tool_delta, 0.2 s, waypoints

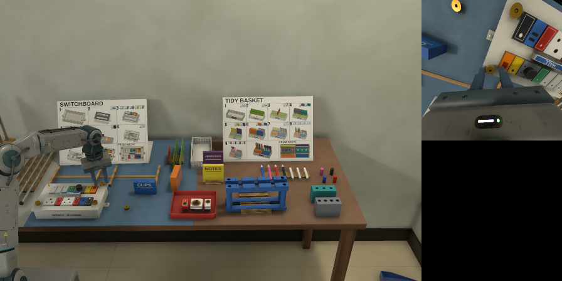R -481 990 1256, 1 100 0, -90 1 -44, 32. Base. Camera 1064, -1 54 84, 100 2 0

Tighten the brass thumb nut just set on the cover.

R502499498499500435500 B500500500
